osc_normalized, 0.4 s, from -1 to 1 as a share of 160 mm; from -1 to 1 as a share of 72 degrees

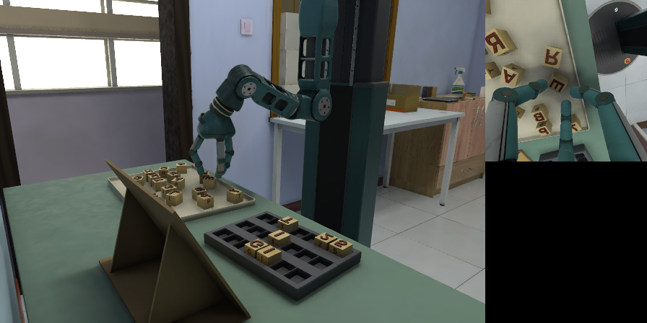R 358 -90 54, 0 0 -100, -53 85 0, 33, tips 0 -43 153, 14 8 153, -14 8 153. Base. Camera 960 600 332, -69 -68 -27, -70 71 1

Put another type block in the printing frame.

[-0.003, -0.021, 0.001, -0.002, -0.003, -0.004, 0.55, 0.000, 0.000, 0.000, 0.000, 0.000, 0.000, 0.000, 0.000, 0.000, 0.000, 0.000, 0.000]
